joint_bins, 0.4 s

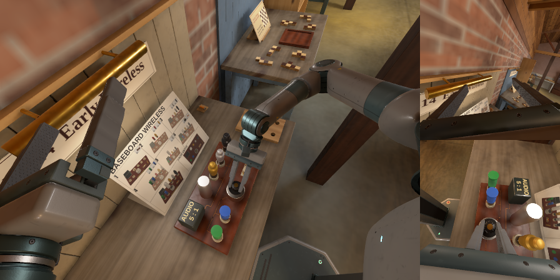R joints 52 58 -71 127 -102 63 -23, 457 -163 105, 3 49 -87, 100 -7 0, 31. L joints 82 45 -52 120 71 -39 -130, 632 34 617, 54 -84 -7, -76 -52 40, 128. Torso joints 831. Base. Camera 377 123 800, 30 -51 -81, -90 -42 -7

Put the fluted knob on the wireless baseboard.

127 128 128 127 127 127 127 42 128 128 128 128 128 128 128 255 128 128 128 128
